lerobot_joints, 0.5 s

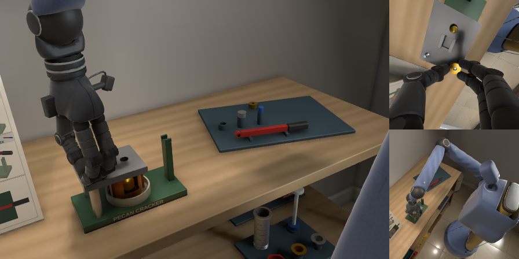R joints 121 -17 -99 93 -70 29 2, 510 391 124, 0 0 -100, -93 -36 0, 17, tips 0 -21 176, 15 19 178, -15 17 178. Torso joints 570. Camera -75 464 481, 79 -40 -46, -47 -88 -4
{"j1.pos": 121.3, "j2.pos": -16.9, "j3.pos": -98.7, "j4.pos": 93.2, "j5.pos": -69.5, "j6.pos": 28.5, "j7.pos": 1.7, "grip.pos": 11, "thumb_x.pos": 0.0, "thumb_y.pos": -21.0, "thumb_z.pos": 176.2, "index_x.pos": 15.2, "index_y.pos": 19.2, "index_z.pos": 177.6, "middle_x.pos": -15.2, "middle_y.pos": 17.4, "middle_z.pos": 177.7, "t1.pos": 570.3}

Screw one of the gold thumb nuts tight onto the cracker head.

{"j1.pos": 123.2, "j2.pos": -15.9, "j3.pos": -97.2, "j4.pos": 92.7, "j5.pos": -70.9, "j6.pos": 30.8, "j7.pos": 0.9, "grip.pos": 16, "thumb_x.pos": 0.0, "thumb_y.pos": -24.0, "thumb_z.pos": 176.2, "index_x.pos": 15.2, "index_y.pos": 23.2, "index_z.pos": 177.8, "middle_x.pos": -15.2, "middle_y.pos": 22.6, "middle_z.pos": 177.6, "t1.pos": 570.4}
